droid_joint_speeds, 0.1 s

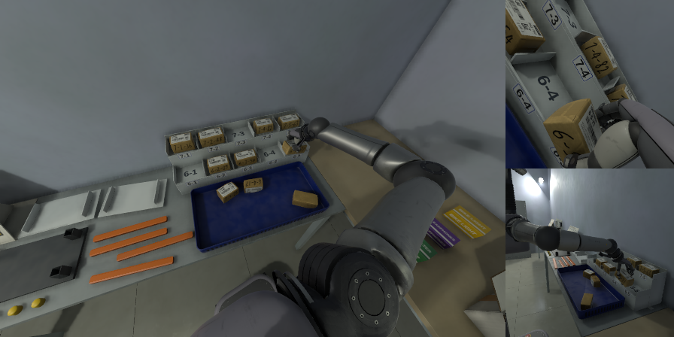R joints 112 86 56 91 -105 -41 15, 501 -462 156, 2 -11 -99, 100 -7 2, 47, tips 13 9 104, 17 68 105, 3 68 105, -11 69 102. Torso joints 821. Base. Head -29 52. Camera 116 -39 686, 54 -30 -79, -49 -87 0

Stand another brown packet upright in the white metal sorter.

[-0.29, -0.34, -0.15, -0.30, -0.48, 0.25, 0.56, 0.61, -0.012, 0.009, -0.001, 0.000, 0.000, 0.000, 0.000, 0.000, 0.000, 0.000, 0.000, 0.000, 0.000, 0.000, 0.000, 0.00, 0.00, 0.00]
